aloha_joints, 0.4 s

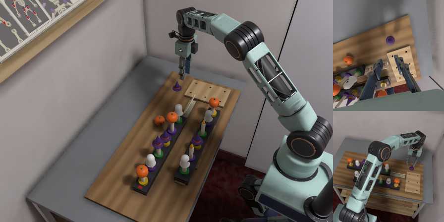R joints 7 47 -27 68 20 71 -36, 599 -220 157, -1 0 -100, 6 -100 0, 42. Torso joints 285. Base. Camera 90 715 1035, 38 -57 -73, -84 -54 -1
[0.114, 0.813, -0.467, 1.179, 0.354, 1.236, -0.633, 0.30, 0.285, 0.000, 0.000, 0.000]

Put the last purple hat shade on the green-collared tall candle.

[0.196, 1.033, -0.417, 0.867, 0.367, 1.297, -0.654, 0.30, 0.285, 0.000, 0.000, 0.000]
